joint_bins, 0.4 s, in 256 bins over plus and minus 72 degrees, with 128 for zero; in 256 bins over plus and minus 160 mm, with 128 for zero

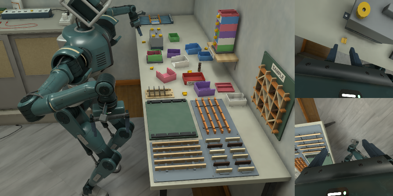R joints 108 90 -86 103 -84 111 -101, 343 -488 246, 0 0 -100, -90 -43 -1, 110. L joints 95 125 -100 64 101 -68 -34, 77 795 84, 28 15 -95, 48 -87 1, 38. Torso joints 359. Base. Camera 684 -1199 960, -22 78 -59, 97 26 -1

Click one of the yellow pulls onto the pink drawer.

128 128 128 128 128 128 128 255 129 127 127 127 128 129 127 87 128 128 128 128
